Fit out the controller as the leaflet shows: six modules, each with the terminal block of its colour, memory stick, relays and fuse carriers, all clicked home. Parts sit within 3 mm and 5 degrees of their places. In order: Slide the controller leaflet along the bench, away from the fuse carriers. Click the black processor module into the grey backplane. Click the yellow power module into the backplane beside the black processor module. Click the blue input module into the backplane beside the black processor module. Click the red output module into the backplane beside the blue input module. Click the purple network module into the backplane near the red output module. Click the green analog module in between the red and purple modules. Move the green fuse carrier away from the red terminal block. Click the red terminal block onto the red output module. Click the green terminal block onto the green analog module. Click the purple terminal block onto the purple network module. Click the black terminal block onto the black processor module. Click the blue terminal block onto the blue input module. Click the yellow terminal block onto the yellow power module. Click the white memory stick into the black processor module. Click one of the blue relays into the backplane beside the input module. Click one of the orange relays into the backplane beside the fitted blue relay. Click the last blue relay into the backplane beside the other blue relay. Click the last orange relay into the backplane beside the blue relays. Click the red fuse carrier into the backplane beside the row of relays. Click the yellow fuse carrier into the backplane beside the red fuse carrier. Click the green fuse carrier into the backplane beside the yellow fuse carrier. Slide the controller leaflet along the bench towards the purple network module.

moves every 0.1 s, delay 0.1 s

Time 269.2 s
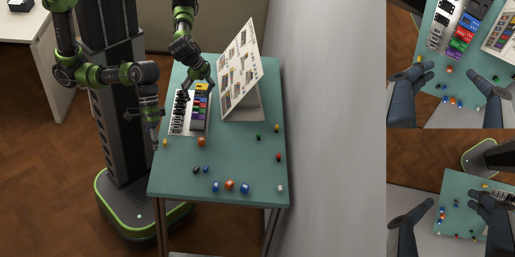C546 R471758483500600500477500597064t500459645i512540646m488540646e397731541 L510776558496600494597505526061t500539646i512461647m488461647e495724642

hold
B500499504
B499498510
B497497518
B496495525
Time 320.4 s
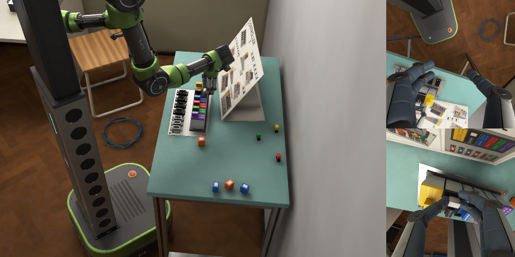C546 R520801595483598495530501405015t500490645i512523647m488521647e468731528 L440776620506600495485505599061t500539646i512461647m488461647e355724614

R499515498
R499513498
R499512498
R499507497t500509497
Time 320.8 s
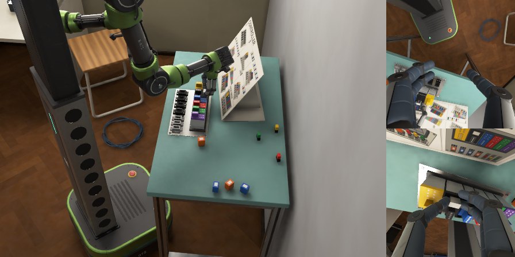C546 R519802596483598496530501405014t500491644i512523647m488522647e469730529 L440776620506600496485505599061t500539646i512461647m488461647e355723614

R499502497
R499499497
R499497498
R499497498m500478492
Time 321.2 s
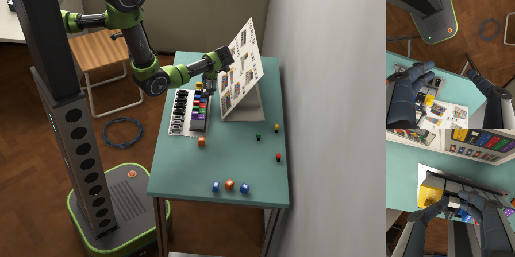C546 R519802595483598495530501405015t500490645i512523647m488521647e468731528 L441776620505600495485505599061t500539646i512461647m488461647e355724614

hold
hold
hold
Rt500506498m500489497
R499499499t500501500m500500501
